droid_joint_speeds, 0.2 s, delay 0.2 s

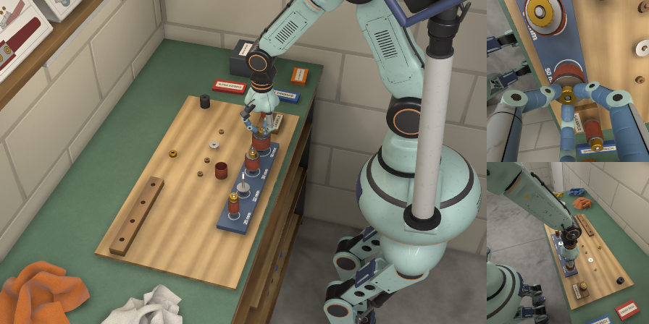R joints 3 15 124 1 35 42, 375 -19 113, -2 0 -100, 70 -71 -1, 18, tips 0 -17 146, 15 8 145, -15 8 145. Torso joints 287. Base. Camera 49 1290 1268, 20 -69 -69, -96 -28 0

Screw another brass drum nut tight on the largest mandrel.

[-0.01, -0.01, 0.01, 0.00, -0.03, 2.10, 0.98, 0.000, 0.008, 0.000, 0.000, 0.000, 0.000, 0.000, 0.000, 0.000, 0.000, 0.000, 0.000, 0.00]
